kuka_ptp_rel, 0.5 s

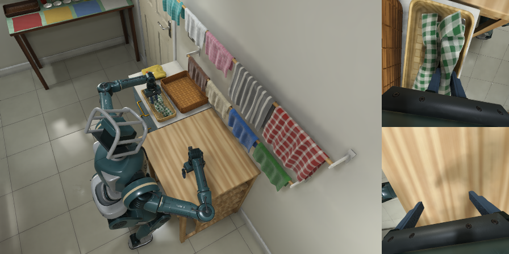R joints 75 42 -71 118 85 -103 -15, 383 -144 92, -1 0 -100, 100 0 -1, 110. L joints 79 82 -80 89 96 -87 -83, 415 487 73, 1 -14 -99, -100 0 -1, 22. Torso joints 299. Base. Camera -5 -724 1510, 31 50 -81, 88 -48 3

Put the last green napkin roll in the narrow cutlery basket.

L: PTP_REL {A1 -3.11, A2 0.15, A3 -1.32, A4 0.99, A5 -0.41, A6 4.46, A7 0.31}
L: GRIP(20.9)
